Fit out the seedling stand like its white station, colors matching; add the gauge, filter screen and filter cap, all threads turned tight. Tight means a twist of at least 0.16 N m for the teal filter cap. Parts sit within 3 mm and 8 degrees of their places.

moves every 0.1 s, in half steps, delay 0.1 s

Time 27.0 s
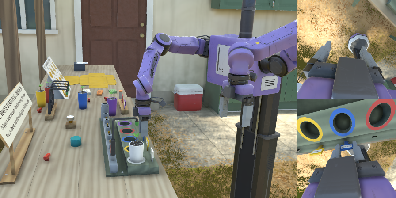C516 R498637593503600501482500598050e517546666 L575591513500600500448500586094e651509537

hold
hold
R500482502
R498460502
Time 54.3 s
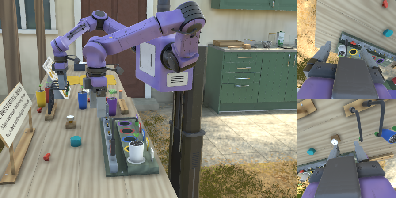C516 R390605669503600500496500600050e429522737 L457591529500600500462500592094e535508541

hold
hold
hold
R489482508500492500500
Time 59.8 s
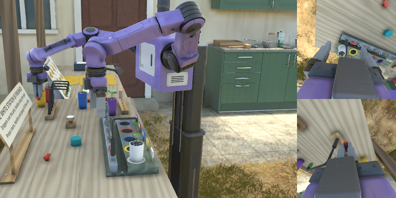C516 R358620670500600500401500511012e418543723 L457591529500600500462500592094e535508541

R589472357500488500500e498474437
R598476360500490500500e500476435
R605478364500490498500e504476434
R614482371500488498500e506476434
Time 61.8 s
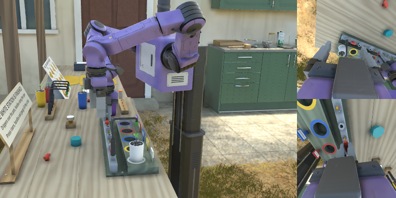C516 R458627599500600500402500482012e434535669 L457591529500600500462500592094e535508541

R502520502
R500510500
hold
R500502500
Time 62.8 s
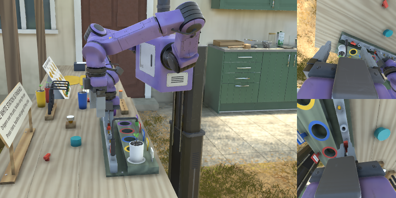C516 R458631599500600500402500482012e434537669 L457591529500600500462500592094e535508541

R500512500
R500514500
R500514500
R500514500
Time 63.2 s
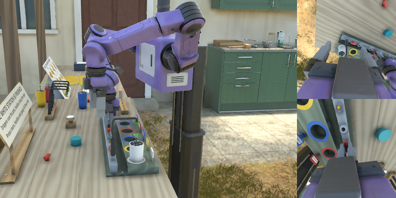C516 R458633599500600500402500482012e434538668 L457591529500600500462500592094e535508541

R500516500
R500516500
R500516500
R500516500
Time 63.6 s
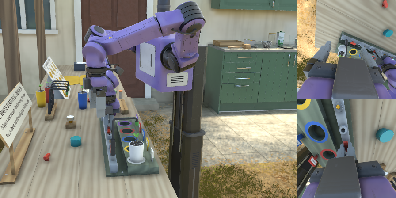C516 R458636599500600500402500482012e434539667 L457591529500600500462500592094e535508541

R500518500
R500522500
R500528500
R500532500
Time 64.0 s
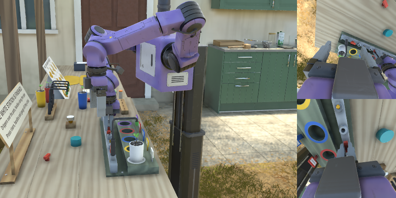C516 R458636599500600499402500482012e434539667 L457591529500600500462500592094e535508541

R500536498
R498502498
hold
hold
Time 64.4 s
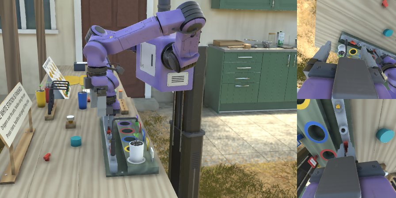C516 R458636599500600500402500482012e435539667 L457591529500600500462500592094e535508541

hold
hold
hold
R500498498
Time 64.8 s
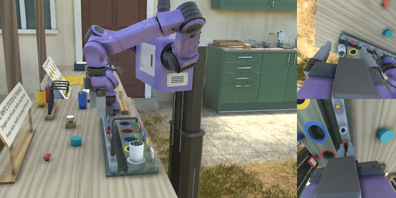C516 R458636599500600500402500482012e435538667 L457591529500600500462500592094e535508541

R500494498
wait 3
R500500500
hold
hold
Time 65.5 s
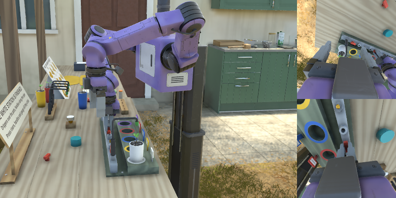C516 R458636599500600500402500482012e435538667 L457591529500600500462500592094e535508541

hold
R500500500500500500514
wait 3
R500490502
R499466504
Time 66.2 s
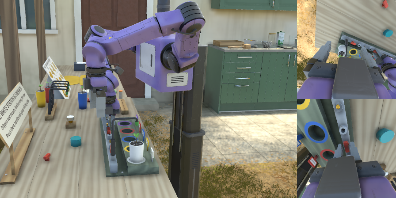C516 R458636599500600500402500482026e435538667 L457591529500600500462500592094e535508541

R488440514 L496504503500504500500
R473422540e478448555 L485510507500516500500
R452418568e467442584 L470520516500532500500
R434424596500502500500e458444612 L453530523500552500500
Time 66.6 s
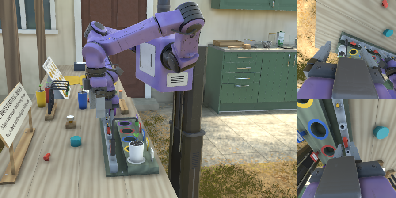C516 R456626602500600500402500482026e432530675 L456592529500600500466500594094e533509540

R422436614e459450628 L440540529500564500494
R414448626e463460641 L433544533500574500500
R413456632502502500500e472472646 L429548534500576500490
R413462632e481480650 L429548534500580502500
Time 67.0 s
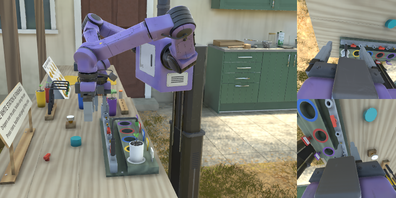C516 R443616620500600499402499483026e425523697 L446598534501600500501500600078e523514539

R413462634502504500500e492488652 L429548534500580502490
R411464635e504496652 L429548534500580502500
R411464635e514504650 L429550534500580502491
R411464635502502500500e524512642 L427550536500580502500
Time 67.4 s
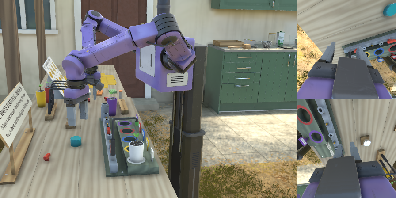C516 R427609644500600499401499484026e425522722 L433607540501600500550499587059e511521539

R411464633e532518639 L427548536500580502490
R411464633502502500500e541524631 L429548534498580502500
R413464632502502500500e545532620 L429550534498580502490
R413464634502504500500e549536609 L429552534500580502500
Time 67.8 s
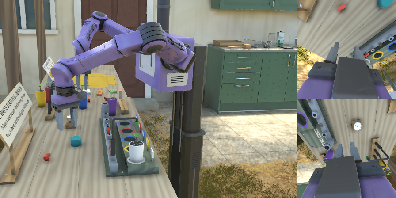C516 R414603662500600499401500485026e431525745 L423614545501600500579499561039e499529541

R411464635e548540595 L427556534500580502497
R411464635e548540583 L427562534500580502500
R413464632504502499500e543538569 L429570534500578502500
R414464628 L431580531500578502500
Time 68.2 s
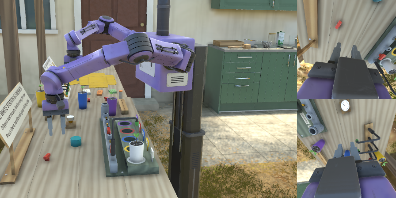C516 R398596686500600499401500487026e439532760 L410625551501600500599499515036e488539547

R422468616502502500500 L438586528500568502500
R436476595502502500500 L455588521498552502500
R456482569 L472578513498532502500
R475490541 L487556505
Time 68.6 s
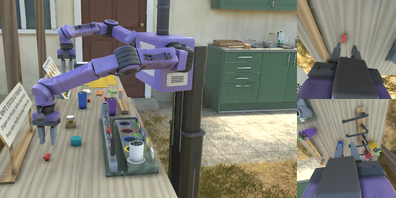C516 R387592703500600499401500487026e443536765 L402639555501600500598499482036e479552554

L494534501
L498518498
hold
hold
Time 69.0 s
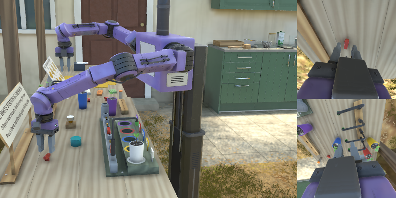C516 R385591705500600500401500488026e444536766 L401644555500600500598500480036e478555556

hold
hold
hold
L500508500
L500518502500498500500
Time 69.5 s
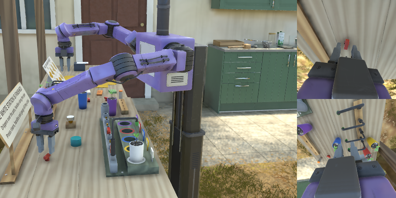C516 R385591705500600500401500488026e444536766 L401644555500600500598500480036e478555556

L500526502
L500528500
L500522500
L500514500
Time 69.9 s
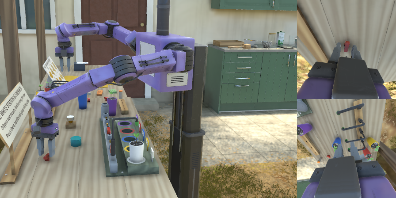C516 R385591705500600500401500488026e444536766 L401648555500600500598500481036e477558557

hold
hold
hold
L500500500500500500464
hold
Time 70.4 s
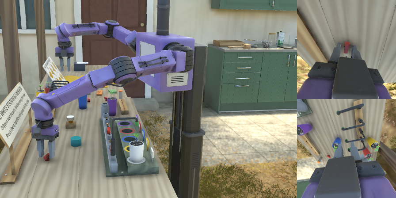C516 R385591705500600500401500488026e443536766 L401649555500600500598500481015e477558558

hold
hold
L500490500
L500472500
L500446500
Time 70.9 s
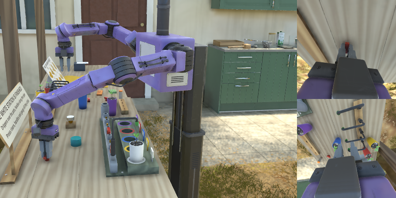C516 R385591705500600500401500488026e443536766 L401648555500600500598500481012e477557557

L500426500e514458479
L502420500
L502428500
L502448500
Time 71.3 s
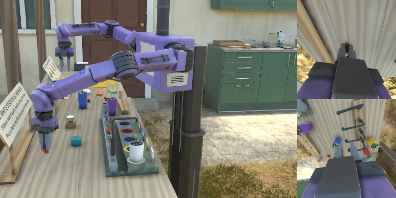C516 R385591705500600500401500488026e443536766 L401637555500600500598500480012e479550554

L500470500
hold
L500496500
hold
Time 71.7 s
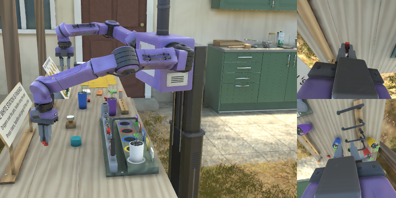C516 R385591705500600500401500488026e443536766 L401632555500600500598500481012e480548554

hold
B499500500
B490500504
B475500510
B460499517
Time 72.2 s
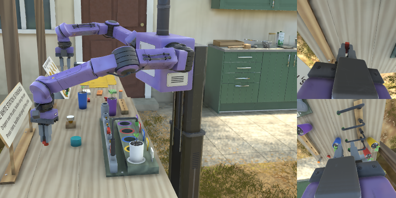C516 R386592705501600500401501487026e446536766 L403633555501600500598499481012e485548555

B453499520
B455499518
B466500512
B482500506
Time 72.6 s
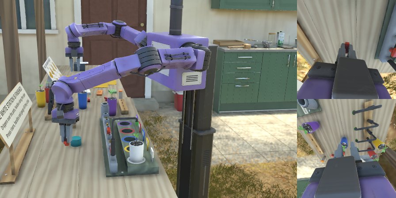C516 R404590705500600500402499482026e458536769 L428631556499600500599501486012e507548560

B488500498
B479500491
B463501484
B454501481
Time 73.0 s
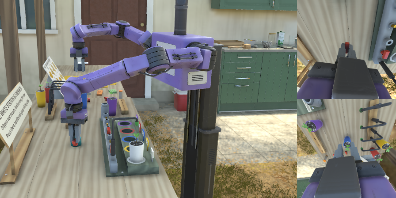C516 R407593709502600501401502483026e468536775 L430634560502600501599499485012e513548565

B455501483
B465500488
B481500493
hold
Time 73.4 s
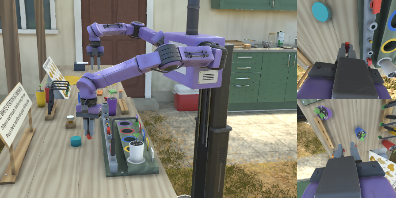C516 R431589726498600499401498487026e486536785 L446629575498600499598502481012e522548572

R459520479
hold
hold
hold
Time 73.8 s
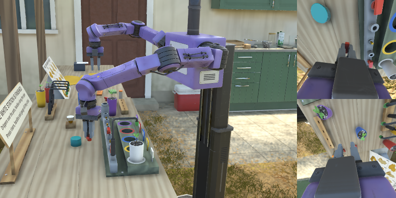C516 R423593722502600501401502487026e485536784 L440634572502600501598499481012e521548572

hold
hold
hold
hold
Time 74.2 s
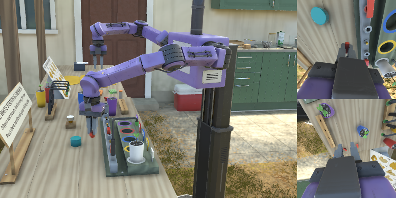C516 R428591724500600500401500488026e485536784 L444631574499600500598501481012e522548572

hold
hold
hold
L525484502500490500500
